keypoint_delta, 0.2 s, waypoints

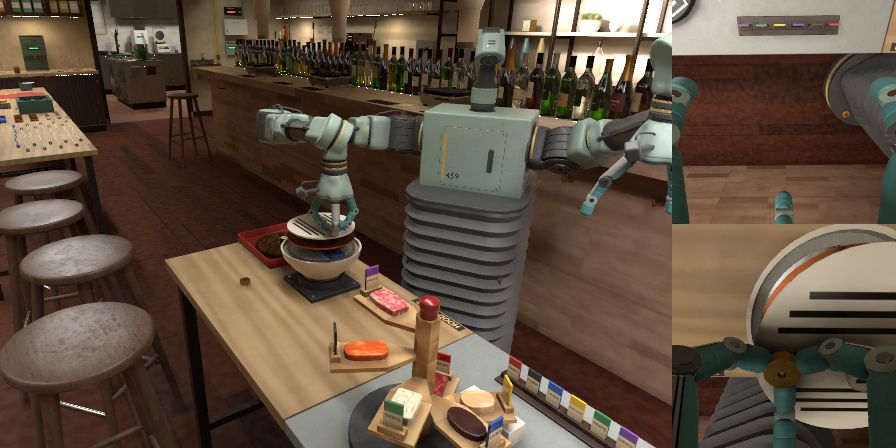R -2 459 1092, 0 100 0, -6 0 100, 21, tips 0 -20 132, 15 9 131, -15 9 131. L 482 270 705, 0 100 0, -89 0 46, 142, tips 0 82 147, 71 -41 147, -71 -41 147. Base. Camera 1411, 0 37 93, 100 0 0

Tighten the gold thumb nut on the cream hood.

R501500498484501522518500483t500508496i491494495m508493494 L500500500 B500500500
